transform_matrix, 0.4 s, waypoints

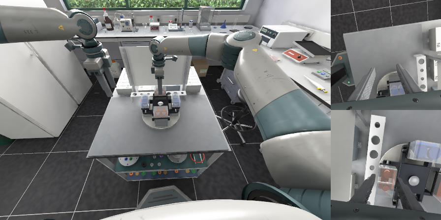R 712 -57 151, 0 0 -100, -100 9 0, 60. L 604 193 258, 0 0 -100, 100 -8 0, 60. Base. Camera 135 -10 600, 66 -9 -75, -14 -99 0
right matrix: -0.088 -0.996 0.002 0.712 -0.996 0.088 -0.003 -0.057 0.003 -0.002 -1.000 0.151; gripper: 0.060
left matrix: 0.085 0.996 -0.001 0.604 0.996 -0.085 -0.001 0.193 -0.001 0.000 -1.000 0.258; gripper: 0.060
base: 0.000 0.000 0.000

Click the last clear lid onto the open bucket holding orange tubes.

right matrix: -0.088 -0.996 0.002 0.705 -0.996 0.088 -0.003 -0.072 0.002 -0.002 -1.000 0.209
left matrix: 0.085 0.996 -0.001 0.604 0.996 -0.085 0.000 0.193 0.000 -0.001 -1.000 0.258
